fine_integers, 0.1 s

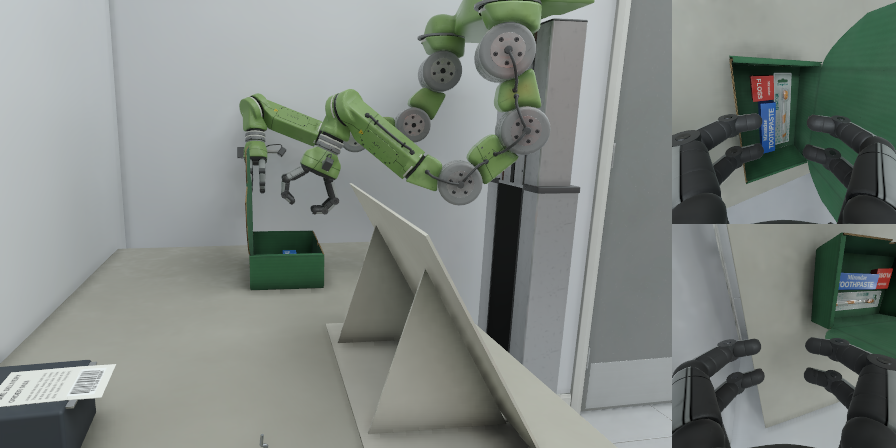R 617 -213 168, 0 29 -96, 0 96 29, 43, tips 18 -30 131, 18 29 131, -18 29 131, -18 -30 131. L 507 93 171, 40 0 -91, 91 1 40, 44, tips 18 30 130, 18 -30 131, -18 -30 131, -18 29 131. Base. Camera 594 1236 364, -14 -97 -20, -99 14 1
61657,-21312,16784,50,-31075,-4554,4326,1850,-3000,13069,1842,2925,13069,-1842,2925,13065,-1842,-2972,13062,50738,9318,17078,19851,19992,4194,4362,1842,2995,13041,1842,-2967,13057,-1842,-2973,13080,-1842,2924,13076,0,0,0

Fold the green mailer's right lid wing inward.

61682,-21355,16488,47,-31078,-4555,4396,1850,-2997,13069,1842,2905,13059,-1842,2897,13058,-1842,-3001,13071,50742,9274,16715,19851,19989,4192,4346,1842,2936,13126,1842,-2935,13067,-1842,-2925,13081,-1842,2952,13086,5,15,0
